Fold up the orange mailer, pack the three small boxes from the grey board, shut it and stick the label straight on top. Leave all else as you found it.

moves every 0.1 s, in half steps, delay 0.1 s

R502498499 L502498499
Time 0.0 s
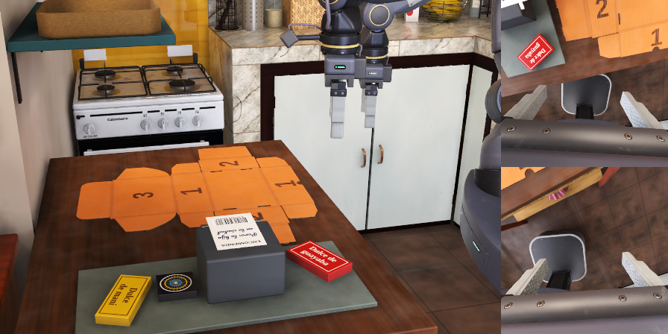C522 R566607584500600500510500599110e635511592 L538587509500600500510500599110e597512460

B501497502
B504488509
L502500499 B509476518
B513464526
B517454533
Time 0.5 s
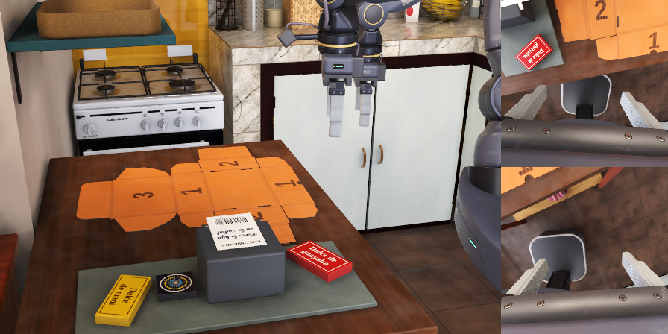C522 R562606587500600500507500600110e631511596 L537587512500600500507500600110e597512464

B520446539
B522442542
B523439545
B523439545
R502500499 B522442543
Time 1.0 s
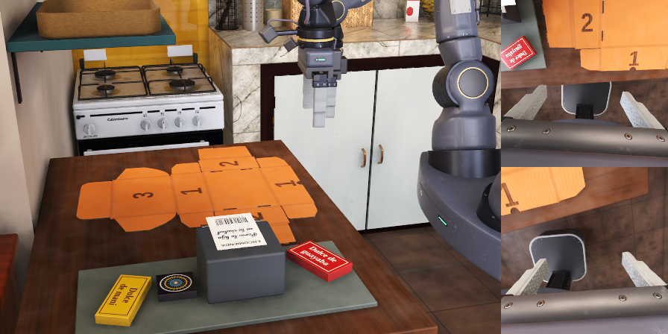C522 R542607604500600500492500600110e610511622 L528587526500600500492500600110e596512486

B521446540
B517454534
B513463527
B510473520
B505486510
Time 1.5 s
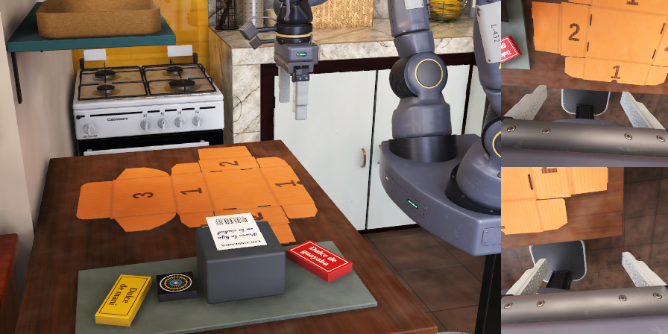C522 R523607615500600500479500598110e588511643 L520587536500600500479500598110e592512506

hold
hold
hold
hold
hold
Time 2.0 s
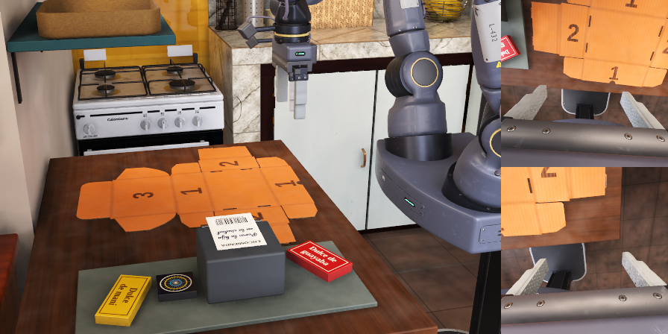C522 R522607616500600500478500598110e585511645 L519587536500600500478500598110e591512509

hold
hold
R465510487499500511460 L478522482499500511460
R426522476495502520460 L454548464495502520460
R396532464493502527460 L432572447493502527460
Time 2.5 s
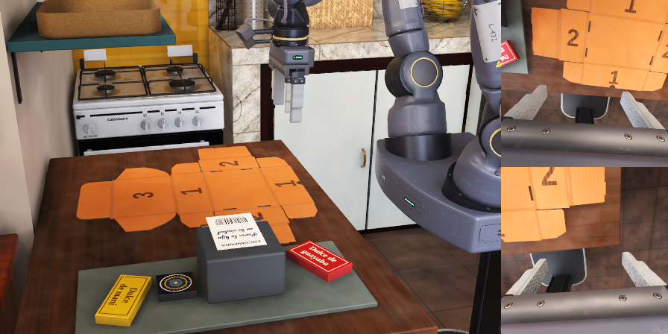C522 R517608614495600499478500598110e583511645 L516590534495600499478500598110e591512508

R384532461495502533500 L425576443494502531500
R379532458494502535460 L422578440494502535460
R377534457492502538460 L417580439492504538460
R373534458493504540460 L414578440493504540460
R374530462493504540460 L411572445493502540460
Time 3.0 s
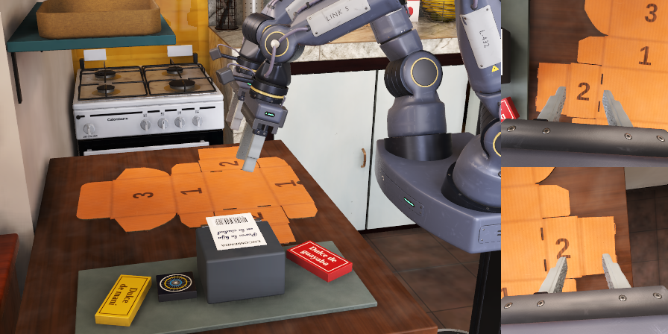C522 R486618604467594494481500598044e563516638 L495611519467594494481500598047e582516507

R374530462494502531463 L404564449494502531460
R378530467497500518500 L398556457496502516500
R376532470 L389548464
R378530475 L385540471
R386528480 L389530478501500502500
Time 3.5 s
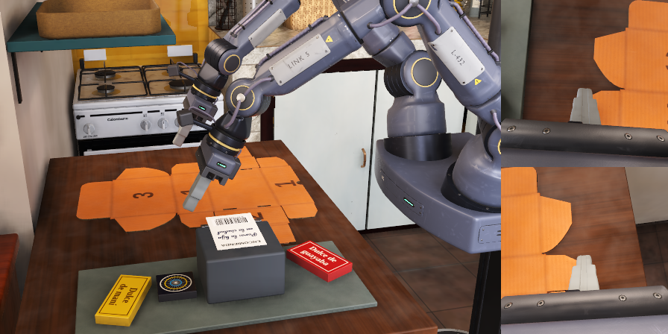C522 R453626595451587491482500598000e542528627 L468626507452587491482500598000e564529507

R401526481 L403524483
R429522485 L432520489
R458522493 L462520492
R485520498 L487520498
R498520499 L496520501
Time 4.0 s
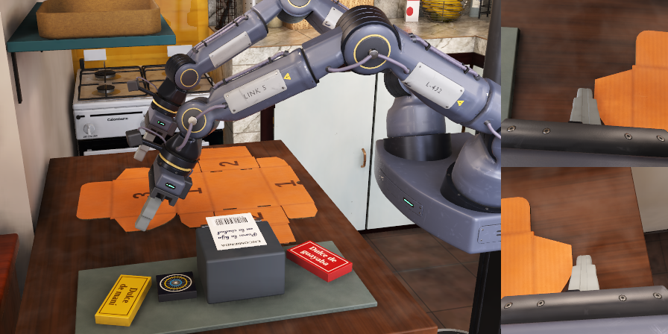C522 R433633591451587491482500598000e527545623 L449633503451587491482500598000e549548505

R502512499 L500514500
L502504499
hold
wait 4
R504496499
hold
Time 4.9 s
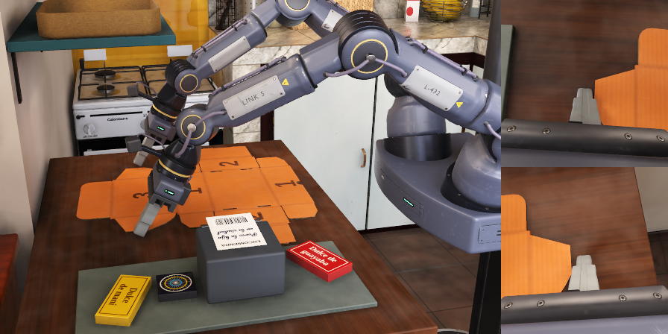C522 R433636591451587491482500598000e526547622 L449636504451587491482500598000e548550505

hold
hold
R503498495 L502500506
R503500491 L501500510
R502500487 L500500515
R502500487 L501500516
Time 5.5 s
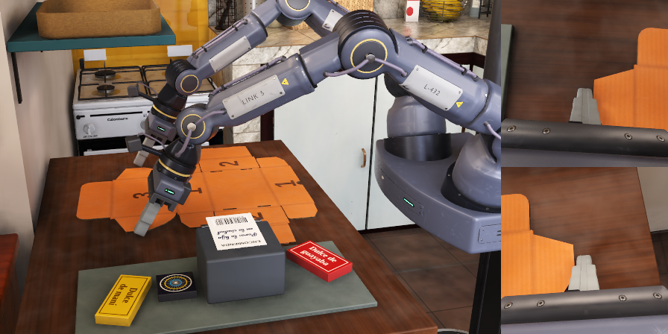C522 R433636590451587491482500598000e526547622 L449636504451587491482500598000e548550506

R503490491
R505480494 L500500508
R504470493
R503468489
R503466482
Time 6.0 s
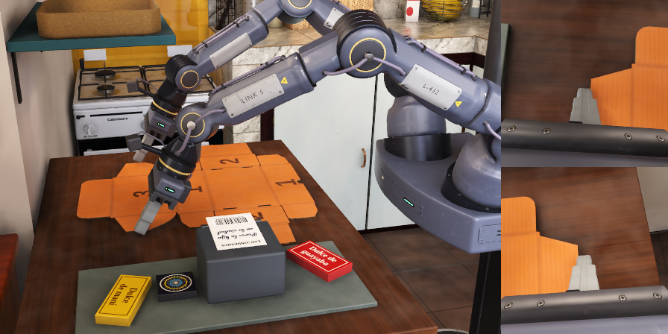C522 R433632588451587492482499598000e527545620 L449636505451587490482501598000e548550507

R507466473
R510466462493500498500
R511466451487500498500
R513476444478498496500
R512490436474498495500
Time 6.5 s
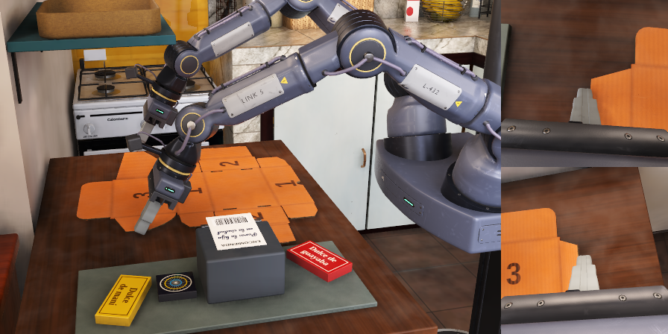C522 R435623582451586488483505598000e529542619 L448636505451587490482501598000e548550507

R512512436471498494500e486524517
R510522443469500494500e482530522
R511532453472500496500e480534523
R510542464476500497500e480538518
R509548474484500496500e481538508 L500500508
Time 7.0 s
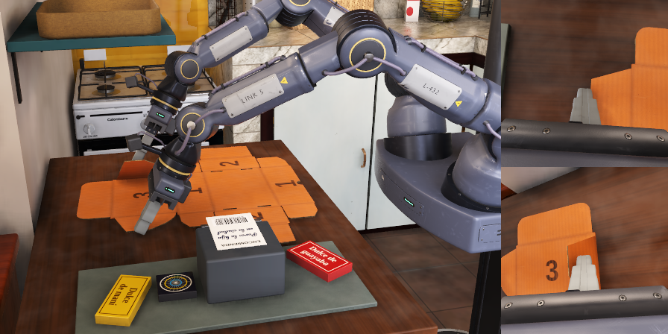C522 R437627567455583466483529594000e526547623 L448636505451587490482501598000e548550507

R506544484 L501498510
R503528491 L500490508
L500480506
L500472506
L499468511
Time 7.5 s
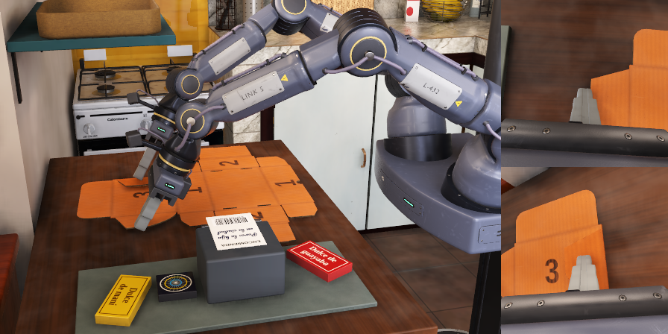C522 R438634564456581462484534593000e524552624 L448634506451587490482501598000e548549508

L497464518
L497460524502500501500
L495462533507500502500
L492466544511500503500
L491476555518502505500
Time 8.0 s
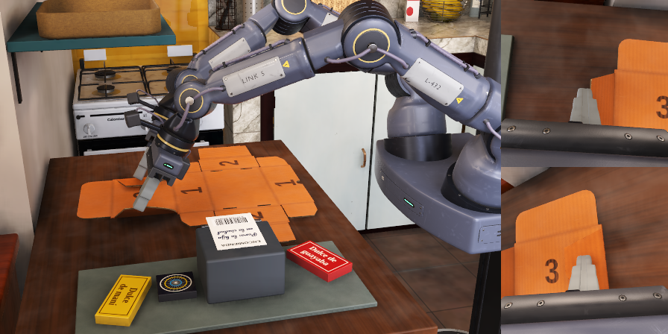C522 R438634564456581462484534593000e524552624 L448625510451587492481498598000e550546509

L490486564527502507500
L489504562529500506500
L491514555529500506500
L491528548529500506500
L494538537526500505500
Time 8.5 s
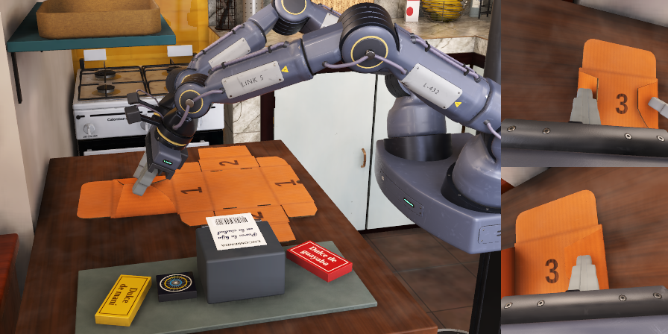C522 R438634564456581462484534593000e524552624 L445625525447584512482475595000e549547507

L498544528515502502500
L499544519506502500500
L501528510
L502510501
hold
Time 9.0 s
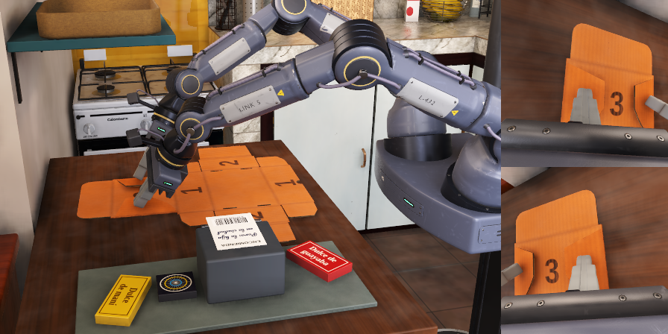C522 R438634564456581462484534593000e524552624 L444634531445581520483466592000e546554505

hold
R499482511502500499500 L502476487496500499500
R497460526509500502500 L506454471487500498500
R498450551531500507500 L517448451463500494500
R510456562551498510500 L534462446441500490530
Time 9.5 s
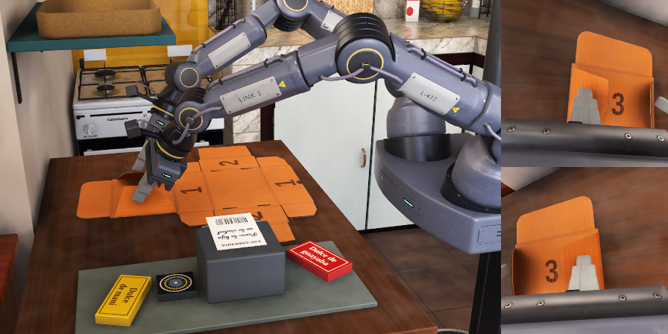C522 R437629568455583467483529594000e525550624 L444629527447583515483472595000e548551505

R542470550546500507500 L566478468454500493500
R577484529531502506500 L591490498478500496500
R609496508 L588500524
R624504495504500501540 L559506539498498499500
R630516487502500499540 L519520528500498487500
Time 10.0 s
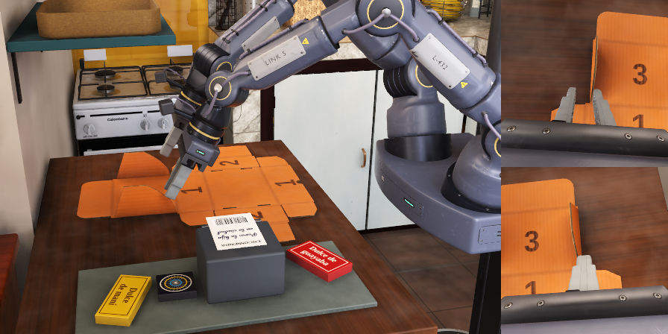C522 R455625576451586491482500598000e538532615 L462625525451587492482499598030e557535517

R625522480502500499540 L483528507503500476500
R624526476500500500540 L469532493504500472500
R624526476500500500540 L469526493505500474495
R604524480499500498540 L474518495505500480500
R578522483499500498540 L476514495504500484500
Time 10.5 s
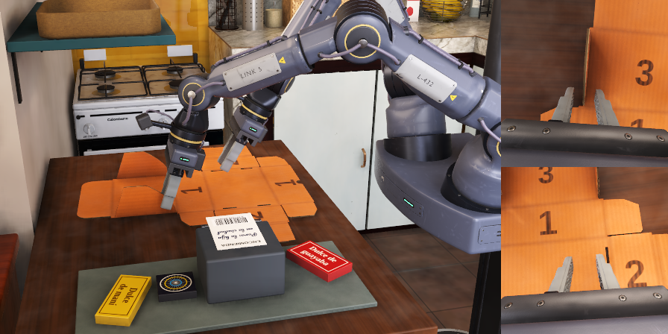C522 R487631571450586491482500598041e557519602 L457632526469595494482500598030e549546517

R545522491502500499534 L485510498502500491495
R520520496
R506520500 L502498499501500502495
R502518501
R502518501 L502498499500500500495
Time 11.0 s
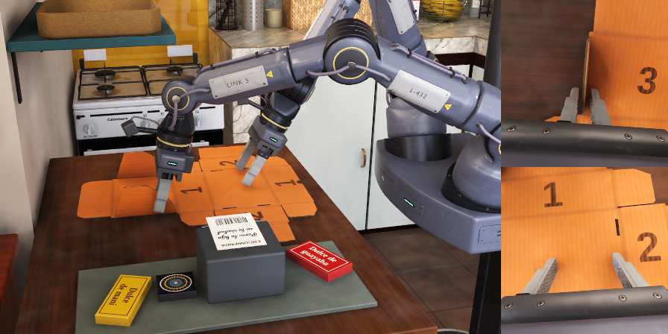C522 R495635570450586491482500598081e564518590 L455634526474597496482500598016e544555517

hold
L500500500500500500497
hold
L500498500500500500497
hold
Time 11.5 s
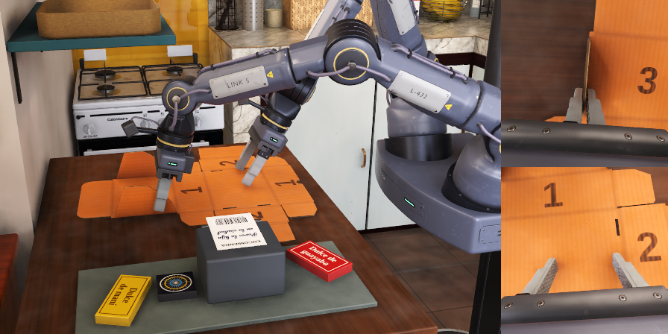C522 R495635570450586491482500598081e565519588 L455634526475597496482500598003e544555517

hold
L502494499499500502500
L508478500498500507500
L517458501498500513505
L530448504496500516500e543426489
R502518501501502498500 L542444508497502518500
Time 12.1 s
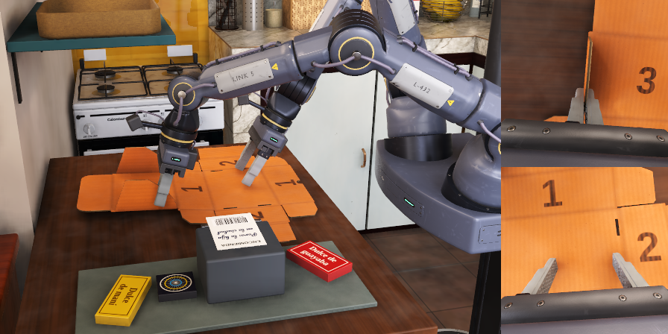C522 R495635570450586490481500598081e565519589 L455630526469595494481500598002e547549517

R501518502 L550448512498502515500
L556454515498504513500
L557462517497504509500
L564472519499504502500
L568482518
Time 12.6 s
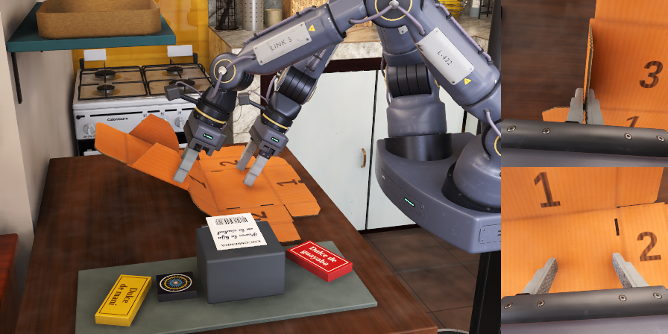C522 R496635570450586490481500598081e565518589 L466618527452587491480499598003e561530518

L570490519500504492500
L570500519499504488500
L570506517500502485500
L565514516500502485500
L563520515500502485500
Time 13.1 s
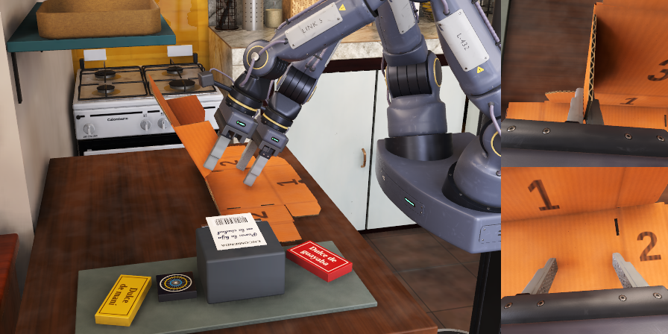C522 R496635570450586490481500598081e564518589 L481613530452587492481499598003e573520518

L560528514502502485500
L558538512501502483500
L549548511501500483500
L540556507501500483500
L531562506
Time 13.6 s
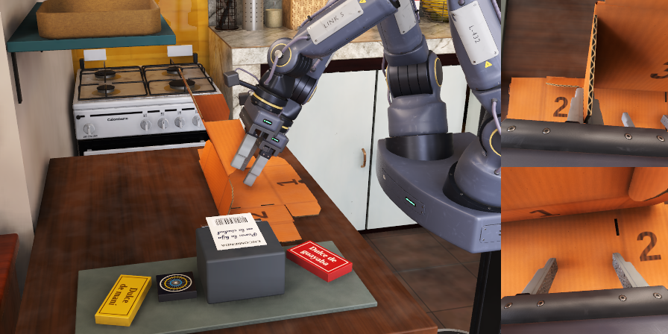C522 R496635570450586490481500598081e564519588 L493615533455589492482499598003e579516518

L517560501500502487500
L502548499
hold
hold
hold
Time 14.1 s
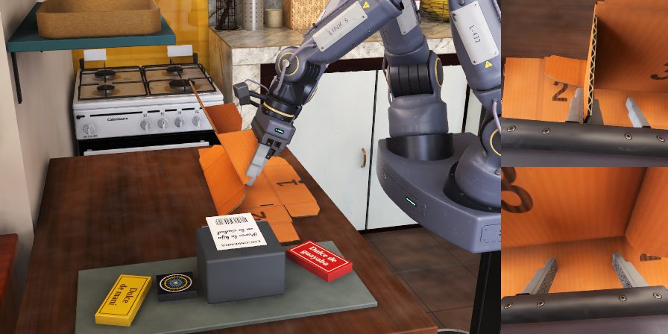C522 R496635570450586490482500598082e564519588 L500620534460592493482499598003e579517519

hold
hold
hold
L491526497
hold
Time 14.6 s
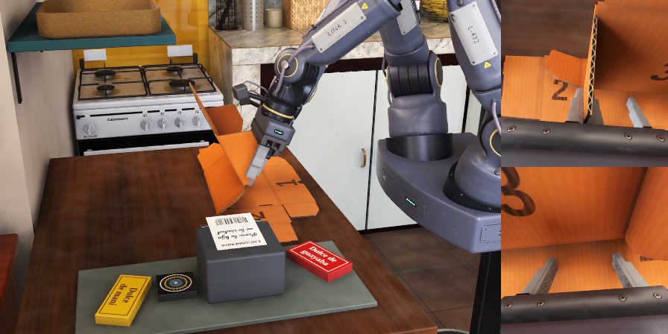C522 R496635570450586491482500598082e564519588 L499621534461592493482500598003e578517519

hold
hold
hold
hold
hold
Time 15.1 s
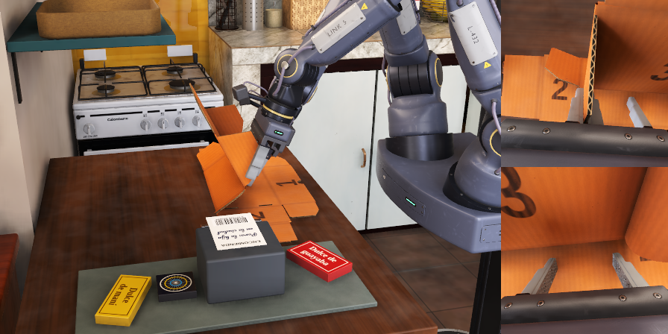C522 R496635569450586491483500598082e564519588 L499621534461592493482500598002e578517519

hold
hold
hold
hold
L473502493500500500490
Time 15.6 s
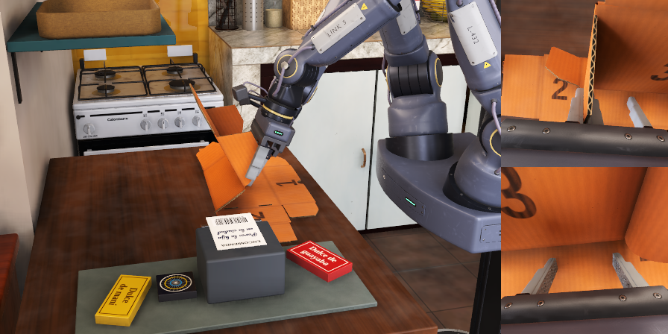C522 R496635569450586491483500598082e564519588 L499621534461592493482500598002e578517519

L455484490499500502500
L433472484498498507500
L420472482499498511527
L424486483499500511500
L440498486498498509500
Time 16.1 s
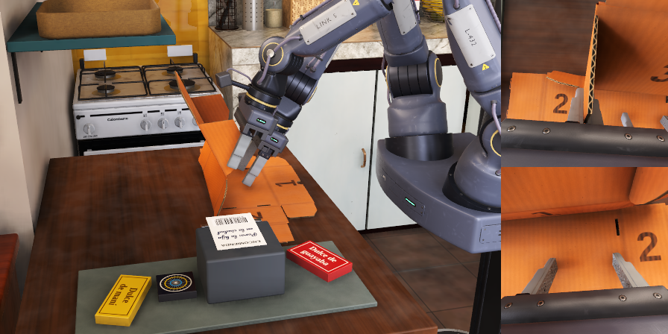C522 R496635569450586491483500599082e565519588 L488614532457590493482500598002e576519517

L450500488498498509500
L462498492498500509500
L503488497498500507500
R497516503501498498526 L547474505499502504470
R490506503502498493500 L580472516498510499500
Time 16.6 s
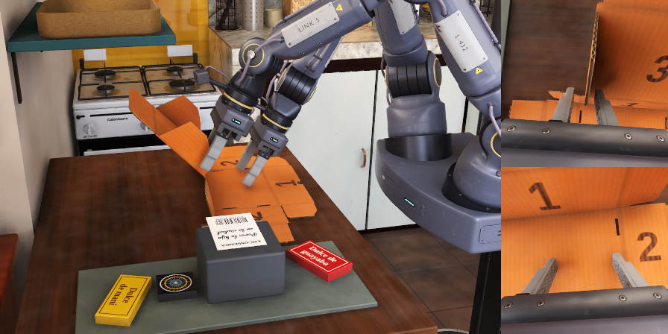C522 R496635569450586491483500599082e565519589 L478612529451587491482500598030e572521518

R477492507503498489500e442502592 L588484522496520493500
R462490511506500477500e423514612 L574500524490532488500
R458490512507500469500e421530598 L559508524489542484500
R460496512506498463500e427540571 L552512522489546483500
R467502510503498468500 L564516525486554481500
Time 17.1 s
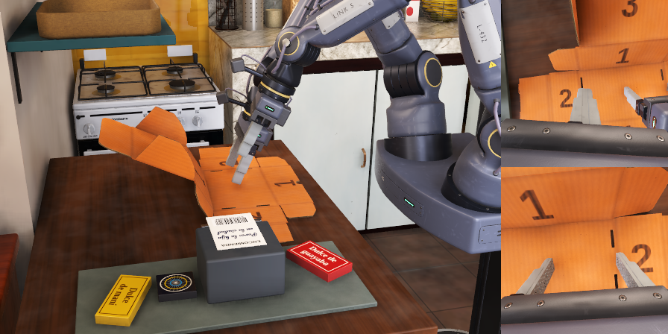C522 R489634571464593495483499599099e550522608 L497609535456590497505506600000e585514513

R477506507503500474500 L582520532483564478500
R488512503502500485500 L594522537482572474500
R496518501 L596524536482574474500
R501520502 L589524534480574475500
R502524501 L582522530480574475500
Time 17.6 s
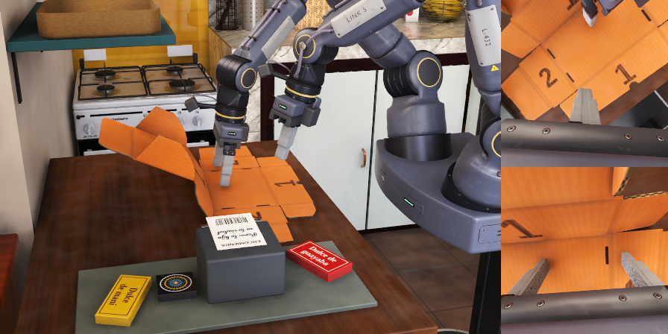C522 R483636573483599497482500598107e540529614 L518614543475597503561513579000e587514506

R502526501 L566538524484566475500
L555562525491560478500
L538578522497550482500
L519578515500540487500
L505566509500528492500
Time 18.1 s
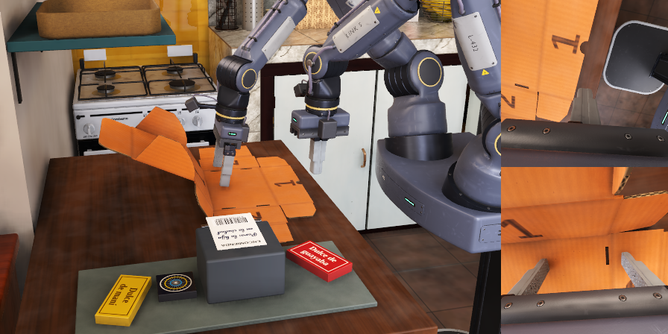C522 R483636573483598497482500598107e540529614 L535627550496600500595504530000e579518508

L494544502
L491522498
L489506497
L487502498
L487500498
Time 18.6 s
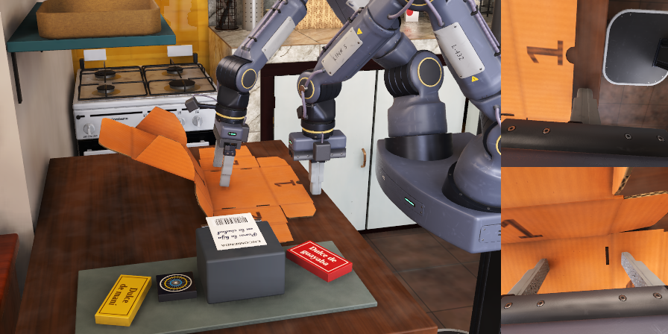C522 R483636573483598497482500598107e540530614 L534637551500600500598500518000e570523510

L489494497
L493484498500500500500
L495474497
L491468498
L487464498
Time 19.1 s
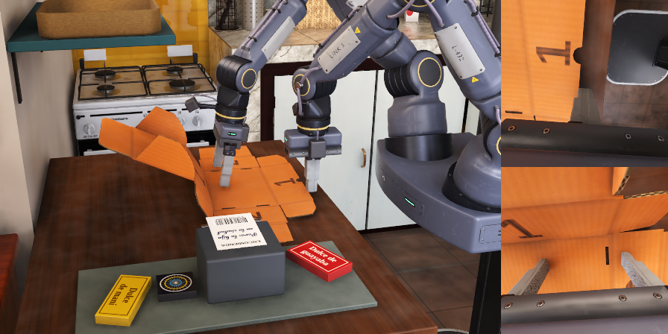C522 R483636573483598497482500598107e540530614 L532635550500600500598500517000e571523509

L480462497
R502526501 L474460495
L471464494499500504500
L460470493498500513500
L448474492496500522500
